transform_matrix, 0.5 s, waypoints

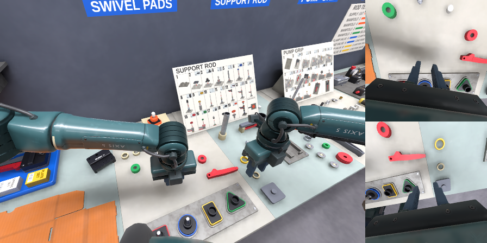R 338 -300 107, -1 0 -100, 19 -98 0, 35. L 375 -56 84, 14 -1 -99, -5 -100 0, 28. Base. Camera 112 -20 540, 74 -18 -65, -23 -97 0
right matrix: 0.982 0.187 -0.008 0.338 0.187 -0.982 0.000 -0.300 -0.008 -0.001 -1.000 0.107; gripper: 0.035
left matrix: 0.989 -0.046 0.140 0.375 -0.045 -0.999 -0.010 -0.056 0.140 0.004 -0.990 0.084; gripper: 0.028
base: 0.000 0.000 0.000

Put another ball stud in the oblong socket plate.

right matrix: 0.982 0.187 -0.009 0.338 0.187 -0.982 0.000 -0.300 -0.009 -0.001 -1.000 0.107
left matrix: 0.935 0.327 0.134 0.577 0.324 -0.945 0.045 -0.026 0.141 0.001 -0.990 0.070
